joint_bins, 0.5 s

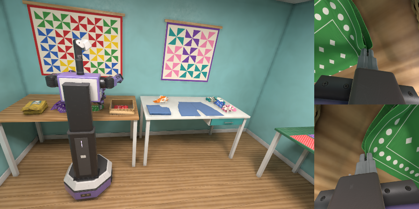R joints 89 22 55 81 84 67 -6, 501 -113 31, -10 2 -99, -65 75 8, 3. L joints 92 -13 54 89 66 65 -136, 359 -110 35, 13 1 -99, -68 -73 -10, 2. Torso joints 832. Base. Camera -1442 -370 881, 89 -23 -39, -21 -97 9

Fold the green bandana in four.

142 108 135 120 137 159 159 16 155 164 135 183 105 127 183 0 128 128 128 128
